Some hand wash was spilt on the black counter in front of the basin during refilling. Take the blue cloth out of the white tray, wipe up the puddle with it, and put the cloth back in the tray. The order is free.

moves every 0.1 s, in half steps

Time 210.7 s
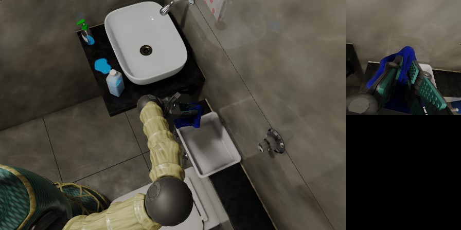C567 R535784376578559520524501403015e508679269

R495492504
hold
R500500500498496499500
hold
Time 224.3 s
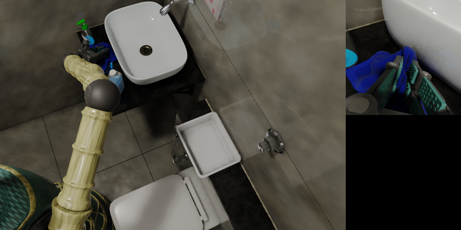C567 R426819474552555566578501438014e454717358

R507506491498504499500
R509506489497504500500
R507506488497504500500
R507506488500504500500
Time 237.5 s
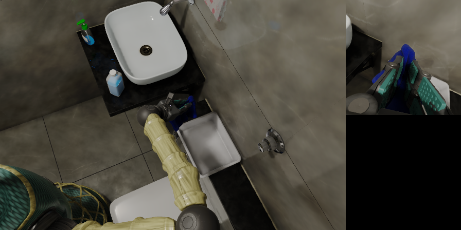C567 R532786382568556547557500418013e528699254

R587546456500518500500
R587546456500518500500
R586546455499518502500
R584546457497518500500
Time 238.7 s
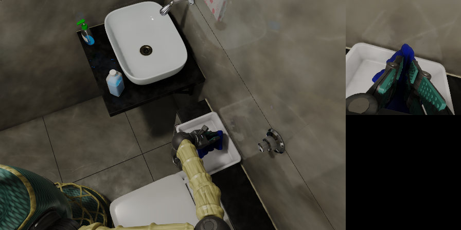C567 R569835363573561530538500408013e542727249

R498588499498502503500
R500572500
R502556501
R500542500
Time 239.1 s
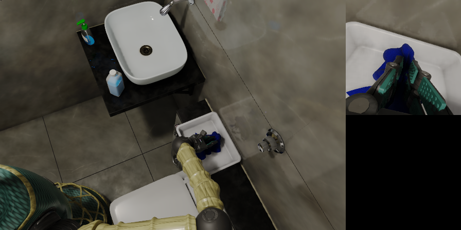C567 R569850363573562530539500408013e545735256

R500522500
hold
R500498500500504500500
hold
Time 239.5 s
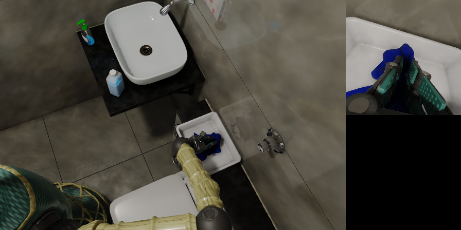C567 R569852363573562530538500408013e545737257

R500498500500504500540
R502496501500504500540
R505494504500504500540
R503494502500502500540
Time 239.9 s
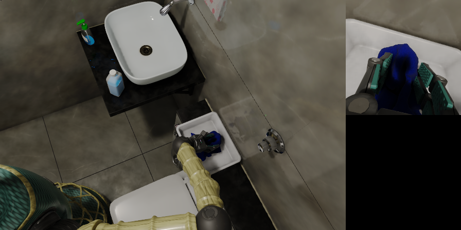C567 R570851364573562529537500407067e545737258

R502494501500500500526
R500492500
R497488500
R494474498e494484498
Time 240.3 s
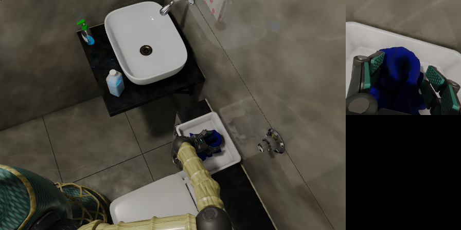C567 R570849364573562529537500407080e545736257

R491458495
R485440496501500498500
R479428494
R478420496
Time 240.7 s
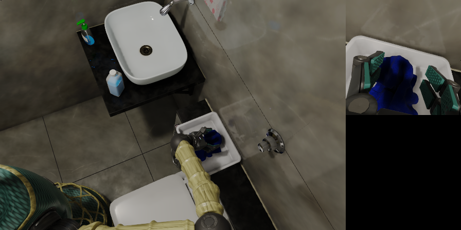C567 R567838363573561530537500407080e543729252

R475420496
R474418498500502497500
R474418498
R476432499
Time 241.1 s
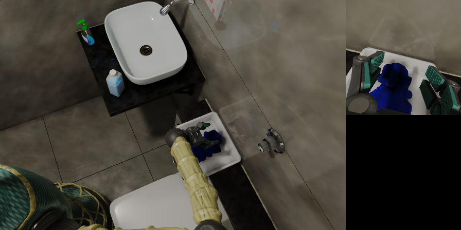C567 R561818362574560529537500407080e540721245

R482448501
R490472500
R497490500
hold
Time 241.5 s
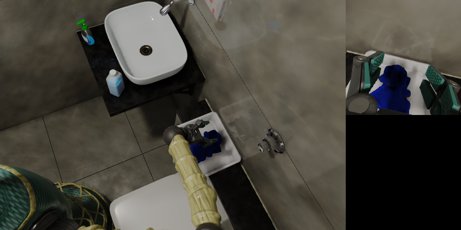C567 R559813362574560529536500407080e538717243

hold
hold
hold
hold
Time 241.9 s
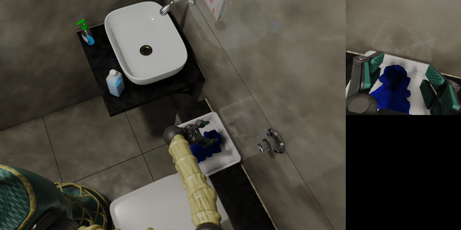C567 R560813362574560529536500407080e538717243

hold
hold
hold
hold
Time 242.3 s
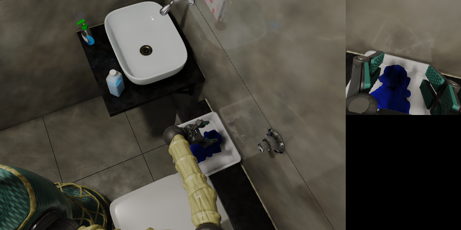C567 R560813362574560529536500407080e538717243

hold
hold
hold
hold
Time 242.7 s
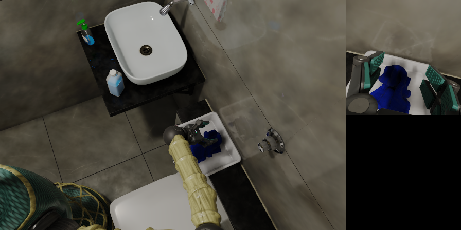C567 R560813362574560529536500407080e538717243

done
